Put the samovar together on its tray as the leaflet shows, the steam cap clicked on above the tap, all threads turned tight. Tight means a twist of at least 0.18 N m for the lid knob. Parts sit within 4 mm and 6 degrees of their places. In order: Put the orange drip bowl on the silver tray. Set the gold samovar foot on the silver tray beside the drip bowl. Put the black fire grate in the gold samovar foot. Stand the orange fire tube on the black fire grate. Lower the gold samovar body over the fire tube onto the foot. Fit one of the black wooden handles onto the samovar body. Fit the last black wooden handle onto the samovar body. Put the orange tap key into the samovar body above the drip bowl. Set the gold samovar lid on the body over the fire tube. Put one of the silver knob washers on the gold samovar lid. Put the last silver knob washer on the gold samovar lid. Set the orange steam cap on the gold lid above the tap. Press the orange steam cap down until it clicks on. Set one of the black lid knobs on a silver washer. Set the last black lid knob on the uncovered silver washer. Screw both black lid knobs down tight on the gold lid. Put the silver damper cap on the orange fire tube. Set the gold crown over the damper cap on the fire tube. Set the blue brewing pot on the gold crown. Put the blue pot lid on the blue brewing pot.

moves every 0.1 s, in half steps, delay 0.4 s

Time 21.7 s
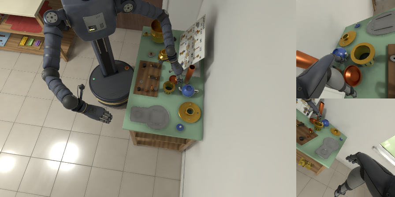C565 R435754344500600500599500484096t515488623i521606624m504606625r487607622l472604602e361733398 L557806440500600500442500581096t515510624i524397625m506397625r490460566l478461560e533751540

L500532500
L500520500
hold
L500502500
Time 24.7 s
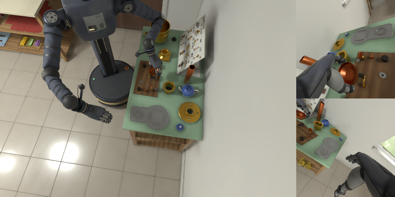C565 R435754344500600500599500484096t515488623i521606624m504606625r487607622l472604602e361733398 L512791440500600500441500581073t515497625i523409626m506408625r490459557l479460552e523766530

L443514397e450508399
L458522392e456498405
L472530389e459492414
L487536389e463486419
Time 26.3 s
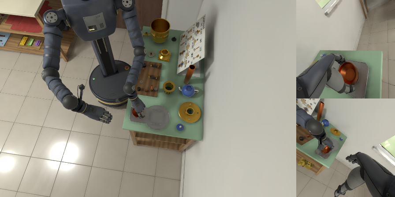C565 R435754344500600500599500484096t515488623i521606624m504606625r487607622l472604602e361733399 L487811369500600500441500581073t515497625i523409626m506408625r490457556l478459551e491766468

L500510500501500497500
L500520500503500495500
L500520500
L500514500
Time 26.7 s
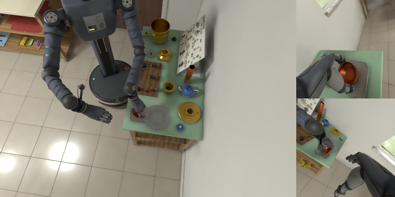C565 R435754344500600500599500484096t515488623i521606624m504606625r487607622l472604602e361733399 L487812369500600500441500581073t515497625i523409626m506408625r490457556l478459551e491766468

L500508500
hold
hold
hold
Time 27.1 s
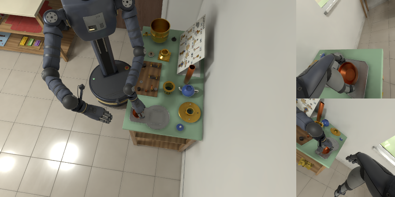C565 R435754344500600500599500484096t515488623i521606624m504606625r487607622l472604602e361733399 L487815369502600501441500581073t515497625i523409626m506408625r490457556l478459551e490766467

Lt500494500i500503500m500504500
Lt501500500i500499500m500500501
Lt500501500i500498500m500498500
Lt500502500i500497500m500497500
Lt500503500i500496500m500496499
Lt500507500i500493500m500493500r500501502l500501501
Lr500503503l500502505
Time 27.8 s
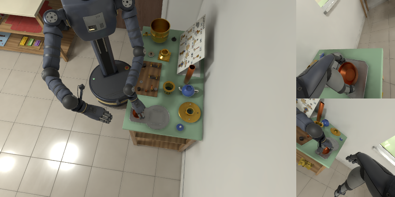C565 R435754344500600500599500484096t515488623i521606624m504606625r487607622l472604602e361733399 L487816369502600501441500581077t515499625i523407626m506406625r490457556l478459551e490766467

Lt500505500r500502506
Lm500499500r500501504
Ll501500502
L502482506r500499504l501500502
L505448515500502500500
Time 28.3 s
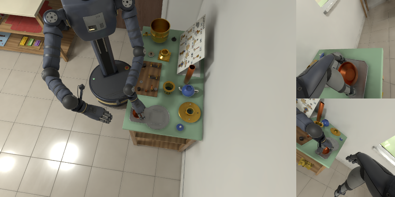C565 R435754344500600500599500484096t515488623i521606624m504606625r487607622l472604602e361733399 L487816369502600501441500581091t515506625i524400625m506400625r490460559l478461555e490767467

L516426537500504500500l500500502e542504526
L528424567500506500500r500500502l500500502
L536428589503508501500r500501501
L539428594503508501500
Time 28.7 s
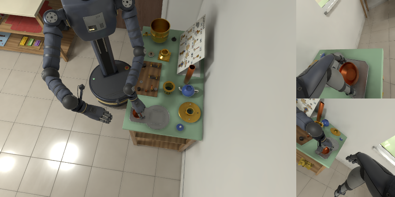C565 R435754344500600500599500484096t515488623i521606624m504606625r487607622l472604602e361733399 L487811370502600501442500581092t515507625i524400626m506399625r490459564l479461557e492767469

L540430596500508500500
L540434596500508500500
L541442600503508501500
L543450606503510501500e563486583
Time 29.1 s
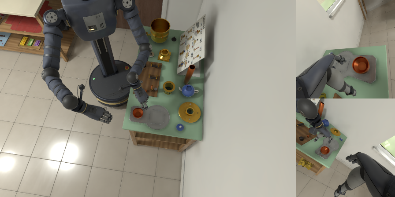C565 R435754344500600500599500484096t515488623i521606624m504606625r487607622l472604602e361733399 L493797384502600501445500584092t515507625i524400626m506399625r490459566l478461559e501769477

L545462612503510501500
L547474613503508501500
L547484613501508502500
L548494615501508502500
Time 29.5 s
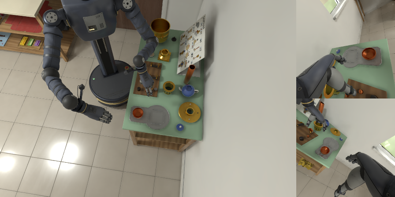C565 R435754344500600500599500484096t515488623i521606624m504606625r487607622l472604602e361733399 L503782408502600500451501587092t515507625i524400626m506399625r490460566l478461559e517768498

L547500611500508500500
L542502604500506500500
L538504597503506501500e489454628
L537508595503508501500e437500617
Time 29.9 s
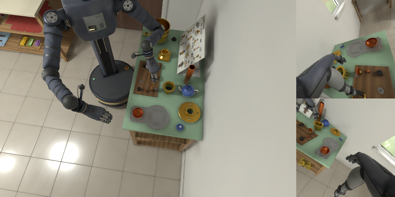C565 R435754344500600500599500484096t515488623i521606624m504606625r487607622l472604602e361733399 L514778433501600500457500590092t515507625i524400626m506399625r490460566l478461559e528762525

L541516600500508500500e410512616
L546524609500506500500e406492619
L547528613502506499500e410474610
L547534611502508499500
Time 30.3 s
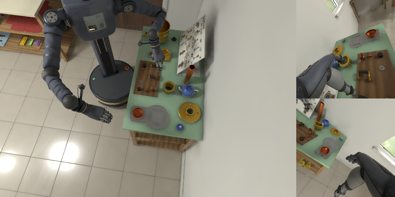C565 R435754344500600500599500484096t515488623i521606624m504606625r487607622l472604602e361733399 L521779452500600500461500592092t515507625i524400626m506399625r490460566l478461559e529753547

L546540609502508499500e408478572
L547542607502508499500e397512540
L544544601502508499500e402532515
L531548576e427536496
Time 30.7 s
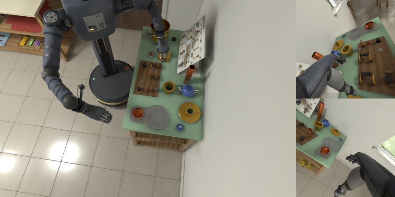C565 R435754344500600500599500484096t515488623i521606624m504606625r487607622l472604602e361733399 L532785478500600499468500595092t515507625i524400626m506399625r490460566l478461559e505750577

L517550545500504500500e458524493
L508536518
L504516505
hold
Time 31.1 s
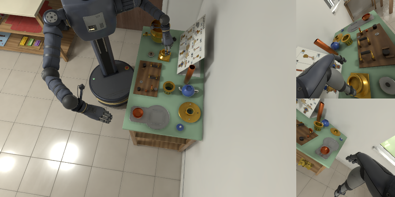C565 R435754344500600500599500484096t515488623i521606624m504606625r487607622l472604602e361733399 L541794499500600500472500596092t515507625i524400626m506399625r490460566l478461559e485754582

hold
hold
L500500500
hold
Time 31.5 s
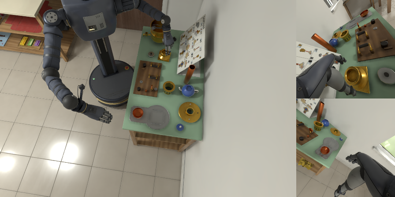C565 R435754344500600500599500484096t515488623i521606624m504606625r487607622l472604602e361733399 L542799501500600500473500596092t515507625i524400626m506399625r490460566l478461559e483755581

hold
L498516501502500499500
L497532499
L499540498
L500540500499500498500
L500532500
L498520501
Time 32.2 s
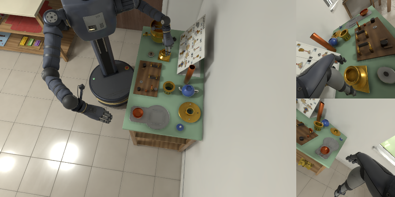C565 R435754344500600500599500484096t515488623i521606624m504606625r487607622l472604602e361733399 L542802501500600500473499596092t515507625i524400626m506399625r490460566l478461559e483756581

L500508500
hold
hold
L500500500
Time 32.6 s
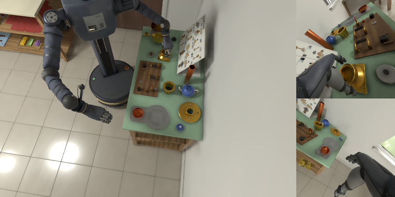C565 R435754344500600500599500484096t515488623i521606624m504606625r487607622l472604602e361733399 L542809501500600500473500596092t515507625i524400626m506399625r490460566l478461559e481758579

Lt500496500i500504500m500504500
Lt500489500i500512500m500512500
Lt500489500
Lt500490500i500510500m500512500
Lt500490500i500511500m500512500
Lt500490500i500510500m500510500
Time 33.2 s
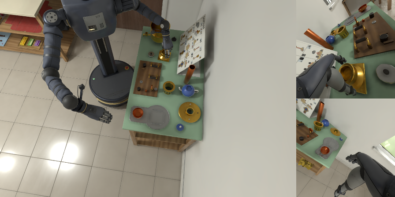C565 R435754344500600500599500484096t515488623i521606624m504606625r487607622l472604602e361733399 L542810501500600500473500596083t515502625i523405626m506404625r490460566l478461559e481758579

Lt500497500i500500499m500501500
Lt500489500i499502500m500503499r500500498l501500498
Lt501480498i499506500m500507498r500500497
Li499508500l501499497
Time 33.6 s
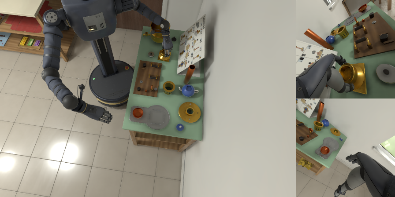C565 R435754344500600500599500484096t515488623i521606624m504606625r487607622l472604602e361733399 L542810501501600500473500596062t515493625i524416626m506416626r490460566l478461559e481758579

L499494498t501480498i499511499m500511498r500500497
L499468492m500512498r500500497l500500498
L498434482l500500498
L495406464r500500497l500500498
L491394446500498500500
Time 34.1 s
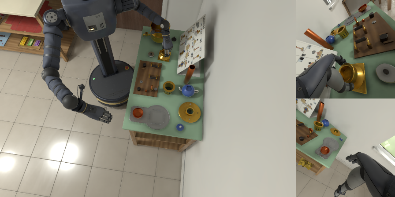C565 R435754344500600500599500484096t515488623i521606624m504606625r487607622l472604602e361733399 L542810501500600500473500596061t515491625i523415626m506415625r490460563l479461557e481758579

L489406422m500511498r500499497l500499498
L487432403500498500500
L485462389500498500500e587526432
L483482384498496501500t500479497r499499498l500499498e583526418
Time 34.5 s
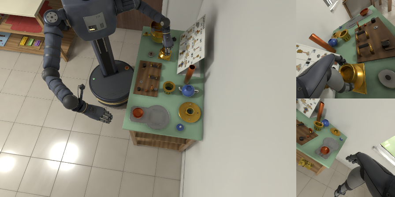C565 R436754344500600500599500484096t515488623i521606624m504606625r487607622l472604602e361733399 L541796496500600500473500596061t515491625i523416625m506415625r490460560l479460554e488756579

L482492382e578522411
L480496382e571518403
L482496382500498500500t500479498r500498499e562518393
L482496380e547520386
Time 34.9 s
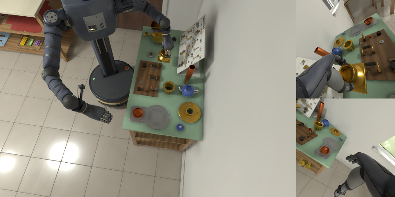C565 R436754344500600500599500484096t515488623i521606624m504606625r487607622l472604602e361733399 L538784477500600501471499596061t516491625i523416625m506415625r491459558l479459552e502759570

L482494380498498501500
L482496380498498501500
L482496380497498499500
L480498380
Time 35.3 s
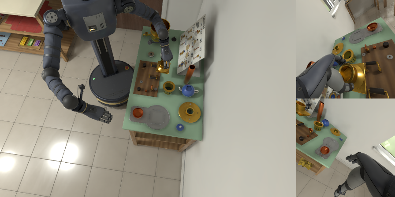C565 R436754344500600500599500484096t515488623i521606624m504606625r487607622l472604602e361733399 L534784449500600501469499595061t515491624i523416625m506415625r490457556l478458551e520764542

L480504380498498501500
L480510380
L478518381498498501500
L479524383
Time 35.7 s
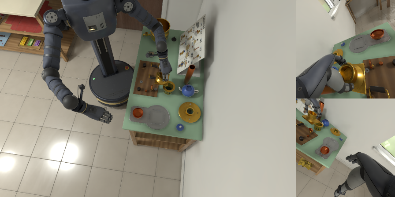C565 R436754344500600500599500484096t515488623i521606624m504606625r487607622l472604602e361733399 L531784423500600501468499595061t515491625i523416625m506415625r490457556l478458551e522767516

L479530385496498501500
L480534387
L478538387
L480540393497500499500
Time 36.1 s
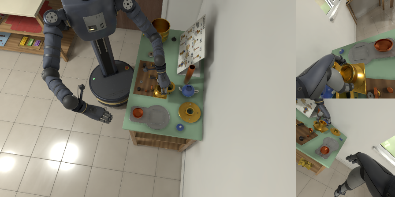C565 R436754344500600500599500484096t515488623i521606624m504606625r487607622l472604602e361733399 L527788397500600501466499594061t515491625i523416625m506415625r490457556l478458551e517767492

L482542420
L486540452
L491524480
L494506494498500501500
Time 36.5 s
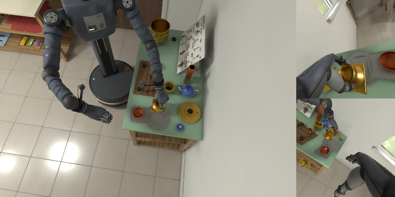C565 R436754344500600500599500484096t515488623i521606624m504606625r487607622l472604602e361733399 L525795376499600501465499594061t515491625i523416625m506415625r490457556l478458551e510763477

L495498497
hold
hold
hold
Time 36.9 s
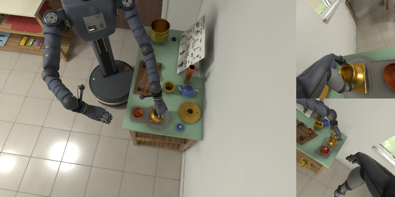C565 R435754344500600500599500484096t515488623i521606624m504606625r487607622l472604602e361733399 L523804363500600500465500593061t515491625i523416625m506415625r490457556l478458551e504758466

hold
hold
hold
L496494501
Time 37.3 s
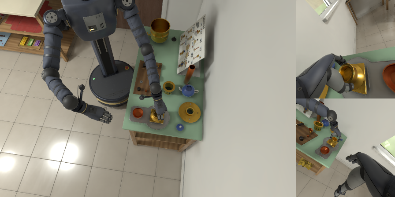C565 R435754344500600500599500484096t515488623i521606624m504606625r487607622l472604602e361733399 L522804363500600500464500593061t515491625i523416625m506415625r490457556l478458551e504758466

L497492503
hold
hold
hold
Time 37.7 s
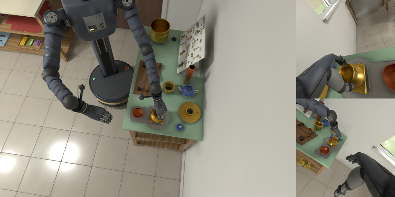C565 R436754344500600500599500484096t515488623i521606624m504606625r487607622l472604602e361733399 L522804363500600500464500593061t515491625i523416625m506415625r490457556l478458551e504758466

L498504501500498500500
L498514501
L498518501
L501512502
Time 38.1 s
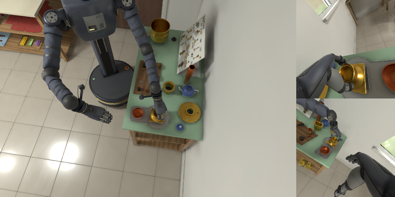C565 R436754344500600500599500484096t515488623i521606624m504606625r487607622l472604602e361733399 L522804363500600500464500593061t515491625i523416625m506415625r490457556l478458551e504758466

hold
L498496501
hold
hold
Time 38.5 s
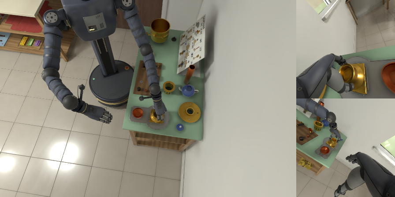C565 R436754344500600500599500484096t515488623i521606624m504606625r487607622l472604602e361733399 L522809363499600500464500593061t515491625i523416625m506415625r490457556l478458551e503759466

L501498502t501484499i500507500m500508499
Lt500495500i500502500m500503500
Lt500501500i500499500m500499500
Lt500502500i500498500m500498500
Lt500503500i500497500m500497500
Lt500504500i500496500m500496500
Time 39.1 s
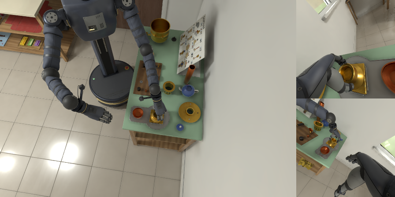C565 R435754344500600500599500484096t515488623i521606624m504606625r487607622l472604602e361733399 L522809363500600500464500593061t515492625i524416625m506415625r490457556l478458551e503759466

Lt500511500i500488500m500489500r500502504l500501504
Lm500490500l500501503
Lr500502507l501502506
Ll500500503
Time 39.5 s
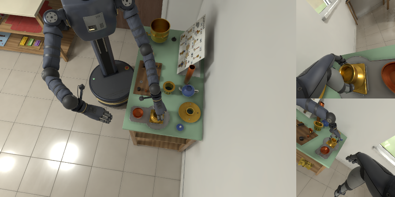C565 R435754344500600500599500484096t515488623i521606624m504606625r487607622l472604602e361733399 L522808363500600500464500593068t515495625i524412625m506412626r490457556l478458551e503759466

L498498501r500500502l500500503
L498484501r500500502l500500502
L500470500t500499500r500500502
L502464499
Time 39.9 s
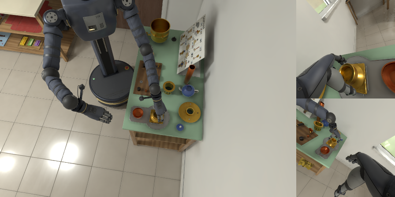C565 R435754344500600500599500484096t515488623i521606624m504606625r487607622l472604602e361733399 L522808363500600500464500593088t515505625i524402625m506402626r490459561l478460555e503759466

L500468500r500500502l501500501
L500482500
L500494500r500501501
Ll500501501
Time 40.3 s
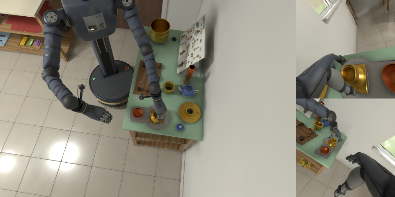C565 R435754344500600500599500484096t515488623i521606624m504606625r487607622l472604602e361733399 L522804363500600500464500593088t515505625i524402625m506402626r490459564l478460558e503759466

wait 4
L500502500
hold
hold
hold
Lt500501500m500501500
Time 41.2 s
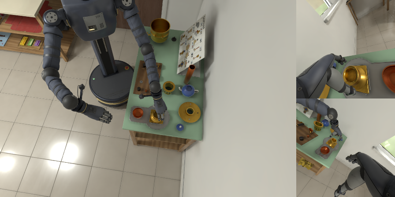C565 R435754344500600500599500484096t515488623i521606624m504606625r487607622l472604602e361733399 L522801363500600500464500593087t515504625i524402625m506402626r490460566l479461560e504758466

Lt500502500i497498500m499514498
Lt500505499i494495499m499541482
Lt500506499i493494499m500548463
Lt500506499i494495499m501537453
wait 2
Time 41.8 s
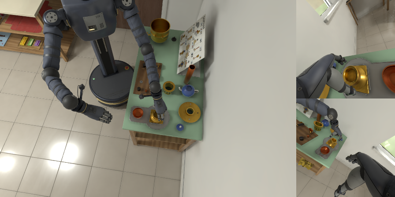C565 R435754344500600500599500484096t515488623i521606624m504606625r487607622l472604602e361733399 L522801363500600500464500593086t515506625i522400625m506410625r490460566l479461560e504758466

Lm500501495
hold
hold
hold
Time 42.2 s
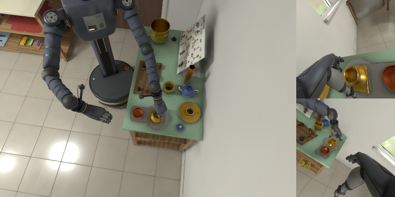C565 R435754344500600500599500484096t515488623i521606624m504606625r487607622l472604602e361733399 L522801363500600500464500593071t515512623i516395624m506455579r490460566l479461560e504758466

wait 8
L502498506t500498501i500501500
L508488537500502500500t500485502i500509501
L517478572500506500500t500483502i500512501
L527470601500508500500i500509500
L529466615500510500500t500491499
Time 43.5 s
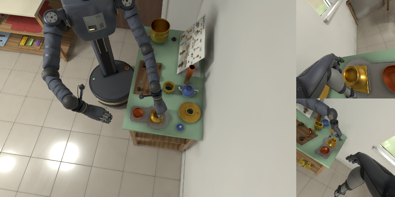C565 R435754344500600500599500484096t515488623i521606624m504606625r487607622l472604602e361733399 L522801364500600500464500593071t515512623i515397625m506456574r490460566l479461560e504758466

L529466621500510500500t500491500i500506499
L527466622503510501500t500489499i500509499
L527468622503512501500t500488500i500510500
L529470621501512502500t500490500i500511500
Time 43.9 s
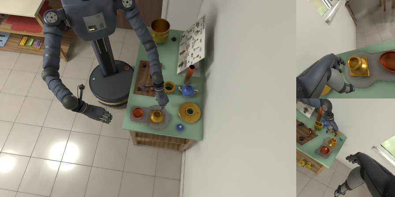C565 R435754344500600500599500484096t515488623i521606624m504606625r487607622l472604602e361733399 L526796380500600500468500595048t515496625i515410626m506456574r490460566l479461560e510764478

L530474623501510502500t500501500i500502500
L528480625503510501500t500495499i500508499m500500499r500500499l500500499
L528486625502510499500t500498500i500505500m500500501r500500501l501500500
L530490623500512500500m500500501
